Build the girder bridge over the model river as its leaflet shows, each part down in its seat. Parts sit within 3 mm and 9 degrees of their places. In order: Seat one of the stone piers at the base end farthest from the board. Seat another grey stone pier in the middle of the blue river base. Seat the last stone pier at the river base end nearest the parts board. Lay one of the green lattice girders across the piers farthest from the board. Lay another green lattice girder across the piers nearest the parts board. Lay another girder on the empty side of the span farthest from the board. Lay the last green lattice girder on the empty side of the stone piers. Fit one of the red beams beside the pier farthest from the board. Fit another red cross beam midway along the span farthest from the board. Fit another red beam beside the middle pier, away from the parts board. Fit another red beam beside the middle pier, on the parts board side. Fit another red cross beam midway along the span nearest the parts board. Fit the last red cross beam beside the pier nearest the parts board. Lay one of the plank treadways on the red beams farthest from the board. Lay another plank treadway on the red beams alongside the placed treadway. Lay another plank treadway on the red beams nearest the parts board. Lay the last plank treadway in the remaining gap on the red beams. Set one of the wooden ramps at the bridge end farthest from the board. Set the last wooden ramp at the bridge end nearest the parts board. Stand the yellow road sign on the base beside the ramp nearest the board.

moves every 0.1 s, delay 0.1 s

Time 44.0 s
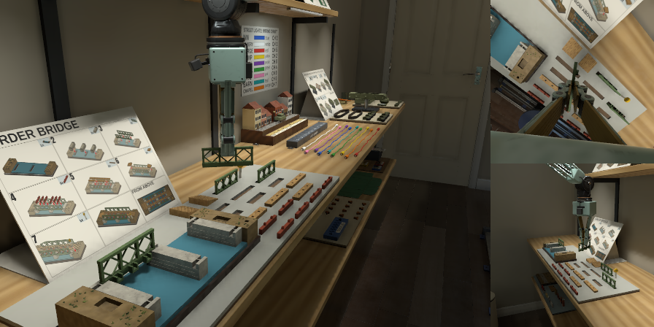C517 R489562491500600501494500600005e591424464

R486496464499535501500
R486498464499536500500
R486498464500536500500
R486500464500536500500
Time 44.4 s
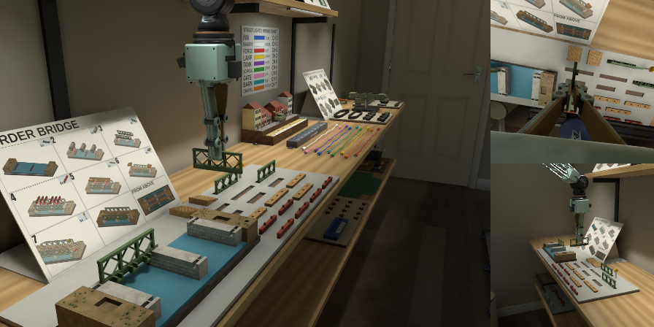C517 R483561474501600500552499586005e587426453

R487500464499536501500
R486501464499535501500
R486500465499535501500
R486501464500536500500
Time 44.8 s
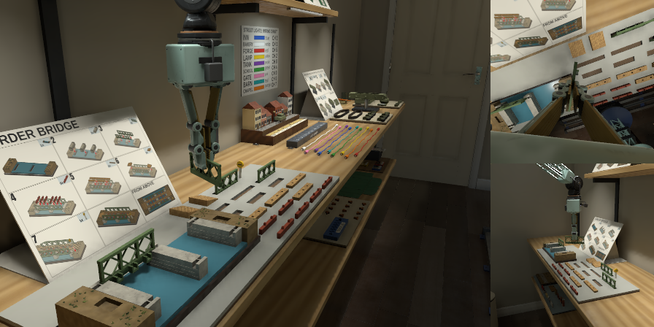C517 R477561458500600500588500547005e584428445

R487502464500536500500
R486503464499536501500
R487504465499536501500
R487504465499535501500
